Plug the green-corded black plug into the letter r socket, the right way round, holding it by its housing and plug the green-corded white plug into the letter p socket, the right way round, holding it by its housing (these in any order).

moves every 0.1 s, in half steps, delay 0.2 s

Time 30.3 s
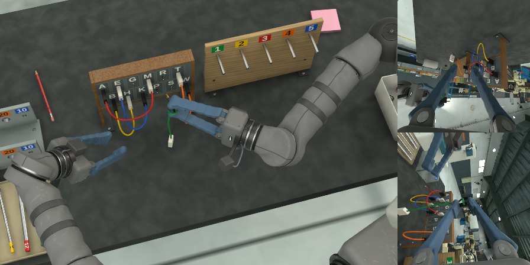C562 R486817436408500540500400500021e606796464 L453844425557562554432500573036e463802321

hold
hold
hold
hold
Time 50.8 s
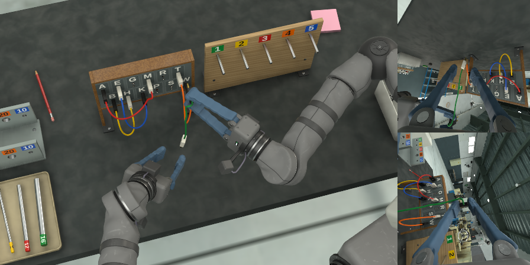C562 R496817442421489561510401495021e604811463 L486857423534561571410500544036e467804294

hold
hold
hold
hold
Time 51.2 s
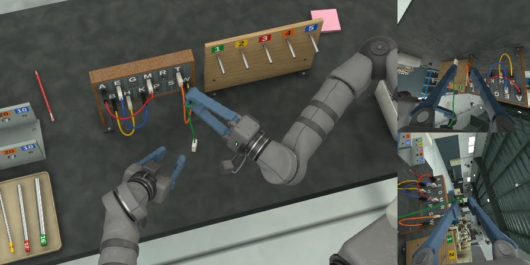C562 R496817442421489561510401495021e604811463 L486857423534561571410500544036e467804294

hold
hold
hold
hold
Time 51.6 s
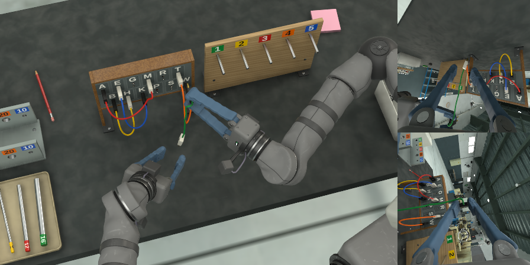C562 R496817442421489561510401495021e604811463 L486857423534561571410500544036e467804294

hold
hold
hold
hold
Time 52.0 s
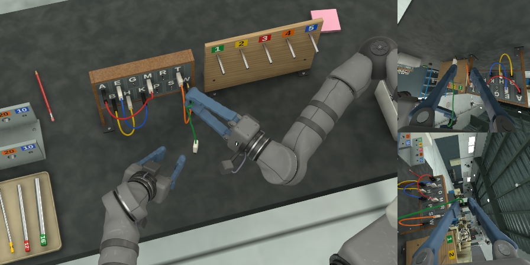C562 R496817442421489561510401495021e604811463 L486857423534561571410500544036e467804294

hold
hold
hold
hold
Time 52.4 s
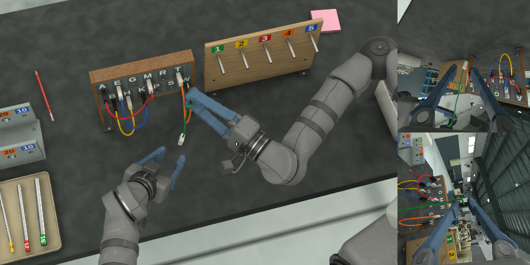C562 R496817442421489561510401495021e604811463 L486857423534561571410500544036e467804294

hold
hold
hold
hold
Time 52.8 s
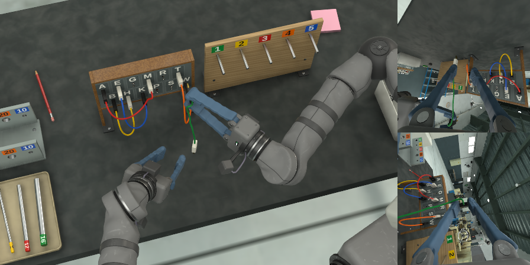C562 R496817442421489561510401495021e604811463 L486857423534561571410500544036e467804294

hold
hold
hold
hold
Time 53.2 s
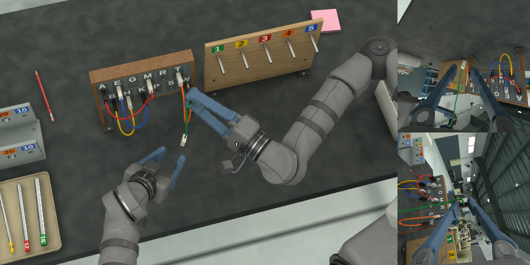C562 R496817442421489561510401495021e604811463 L486857423534561571410500544036e467804294

hold
hold
hold
hold
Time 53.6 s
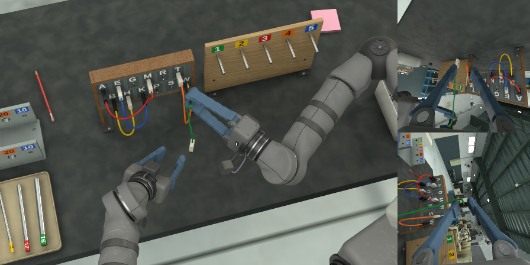C562 R496817442421489561510401495021e604811463 L486857423534561571410500544036e467804294

hold
hold
hold
hold
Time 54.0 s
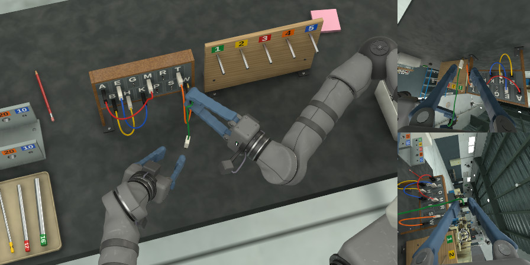C562 R496817442421489561510401495021e604811463 L486857423534561571410500544036e467804294

hold
hold
hold
hold
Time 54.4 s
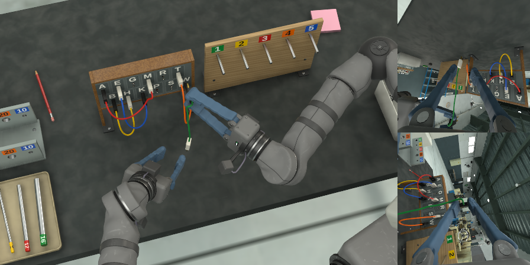C562 R496817442421489561510401495021e604811463 L486857423534561571410500544036e467804294

hold
hold
hold
hold
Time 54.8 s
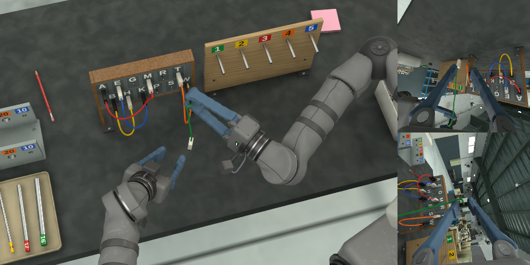C562 R496817442421489561510401495021e604811463 L486857423534561571410500544036e467804294

hold
hold
hold
hold
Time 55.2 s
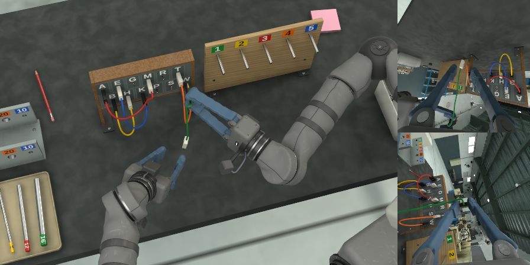C562 R496817442421489561510401495021e604811463 L486857423534561571410500544036e467804294

hold
hold
hold
hold
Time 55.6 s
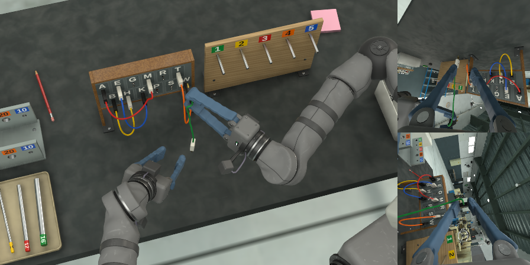C562 R496817442421489561510401495021e604811463 L486857423534561571410500544036e467804294

hold
hold
hold
hold
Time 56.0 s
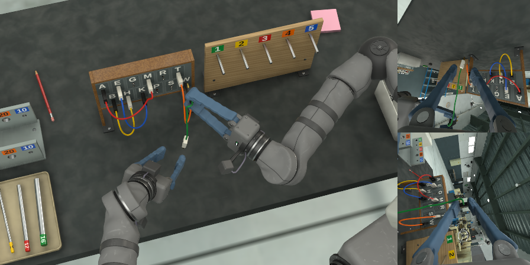C562 R496817442421489561510401495021e604811463 L486857423534561571410500544036e467804294

hold
hold
hold
hold
